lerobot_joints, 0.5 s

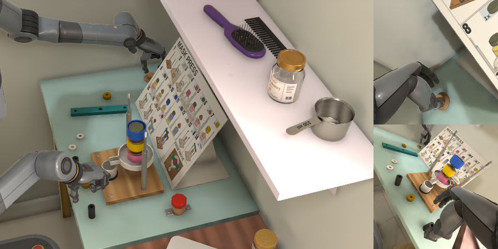R joints -29 45 -43 131 -9 -46 33, 308 -139 81, 0 0 -100, 91 42 0, 69, tips 16 4 124, 27 89 125, 6 89 125, -13 40 67. L joints 24 31 -16 60 33 -42 6, 660 392 53, 0 0 -100, -100 0 0, 37, tips 17 -20 123, 26 -73 124, 6 -74 125, -13 -40 66. Torso joints 762. Base. Camera 139 -1202 1350, 29 67 -68, 94 -32 8
{"right_j1.pos": -28.5, "right_j2.pos": 45.1, "right_j3.pos": -42.7, "right_j4.pos": 130.8, "right_j5.pos": -9.4, "right_j6.pos": -45.6, "right_j7.pos": 33.1, "right_grip.pos": 71, "right_thumb_x.pos": 16.3, "right_thumb_y.pos": 4.0, "right_thumb_z.pos": 123.7, "right_index_x.pos": 27.4, "right_index_y.pos": 88.8, "right_index_z.pos": 124.8, "right_middle_x.pos": 5.6, "right_middle_y.pos": 89.3, "right_middle_z.pos": 124.8, "right_ring_x.pos": -13.1, "right_ring_y.pos": 40.3, "right_ring_z.pos": 66.6, "left_j1.pos": 24.0, "left_j2.pos": 30.9, "left_j3.pos": -16.4, "left_j4.pos": 60.3, "left_j5.pos": 32.5, "left_j6.pos": -42.5, "left_j7.pos": 6.0, "left_grip.pos": 39, "left_thumb_x.pos": 16.8, "left_thumb_y.pos": -19.9, "left_thumb_z.pos": 123.4, "left_index_x.pos": 26.0, "left_index_y.pos": -73.5, "left_index_z.pos": 124.4, "left_middle_x.pos": 5.6, "left_middle_y.pos": -73.6, "left_middle_z.pos": 124.6, "left_ring_x.pos": -13.1, "left_ring_y.pos": -40.5, "left_ring_z.pos": 66.4, "t1.pos": 762.4, "forward.pos": 0.0, "left.pos": 0.0, "turn_left.pos": 0.0}

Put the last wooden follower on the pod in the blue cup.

{"right_j1.pos": -28.5, "right_j2.pos": 45.1, "right_j3.pos": -42.7, "right_j4.pos": 130.8, "right_j5.pos": -9.4, "right_j6.pos": -45.6, "right_j7.pos": 33.1, "right_grip.pos": 72, "right_thumb_x.pos": 16.5, "right_thumb_y.pos": 3.8, "right_thumb_z.pos": 123.7, "right_index_x.pos": 27.8, "right_index_y.pos": 88.1, "right_index_z.pos": 124.8, "right_middle_x.pos": 5.6, "right_middle_y.pos": 89.0, "right_middle_z.pos": 124.8, "right_ring_x.pos": -13.4, "right_ring_y.pos": 40.8, "right_ring_z.pos": 66.2, "left_j1.pos": 24.7, "left_j2.pos": 30.1, "left_j3.pos": -16.9, "left_j4.pos": 57.6, "left_j5.pos": 33.0, "left_j6.pos": -40.8, "left_j7.pos": 5.1, "left_grip.pos": 39, "left_thumb_x.pos": 16.8, "left_thumb_y.pos": -19.6, "left_thumb_z.pos": 123.6, "left_index_x.pos": 26.0, "left_index_y.pos": -73.6, "left_index_z.pos": 124.4, "left_middle_x.pos": 5.6, "left_middle_y.pos": -73.6, "left_middle_z.pos": 124.5, "left_ring_x.pos": -13.5, "left_ring_y.pos": -40.4, "left_ring_z.pos": 66.5, "t1.pos": 762.4, "forward.pos": 0.0, "left.pos": 0.0, "turn_left.pos": 0.0}
